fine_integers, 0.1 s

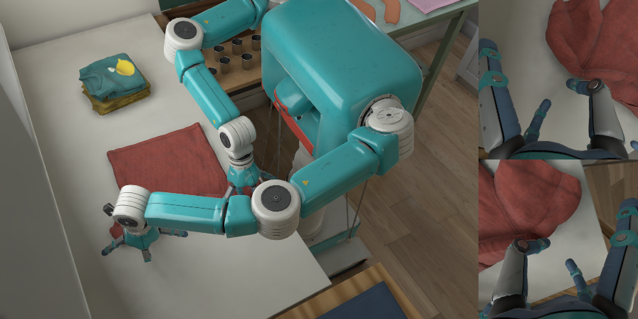R 332 150 826, -2 28 -96, -23 93 28, 38, tips 0 -25 123, 96 0 108, 0 26 123, -96 0 108. L 616 163 830, 0 -11 -99, -17 -98 11, 38, tips 0 25 123, 96 0 109, 0 -26 123, -96 0 108. Base. Camera 626 697 1799, -27 -55 -79, -90 43 1
33177,14956,82558,-3644,30738,4428,3770,0,-2539,12293,9607,0,10832,0,2571,12274,-9637,0,10846,61635,16270,83034,30198,-2645,180,3755,0,2542,12308,9606,0,10857,0,-2553,12308,-9638,0,10836,0,0,0

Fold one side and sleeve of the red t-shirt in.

33283,14752,84129,-3107,30633,4633,3759,0,-2521,12288,9545,0,10880,0,2553,12274,-9571,0,10900,61599,16010,84571,30311,-2258,234,3730,0,2572,12324,9583,0,10898,0,-2565,12356,-9652,0,10824,23,-1,5
